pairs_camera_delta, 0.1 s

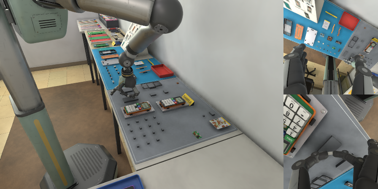R -75 12 937, -1 76 65, -92 -26 28, 9, tips 0 -15 129, 23 95 135, 0 12 131, -23 96 135. L -58 -542 1031, 0 83 56, 65 43 -63, 126, tips 0 76 145, 23 -74 147, 0 -74 147, -23 -74 147. Base. Camera 557, 0 -83 -56

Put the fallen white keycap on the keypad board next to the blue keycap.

R: position x=+1 y=+1 z=+0 rotation rx=+11.5 ry=+3.1 rz=-3.5 grip=-3 thumb thumb_x=+0 thumb_y=+1 thumb_z=-1 index index_x=+0 index_y=+0 index_z=+0 middle middle_x=+0 middle_y=-2 middle_z=-1 ring ring_x=+0 ring_y=+4 ring_z=-3 | L: position x=+0 y=+0 z=+0 rotation rx=+0.0 ry=+0.0 rz=-0.1 | base forward=+0 left=+0 turn_left=+0.0
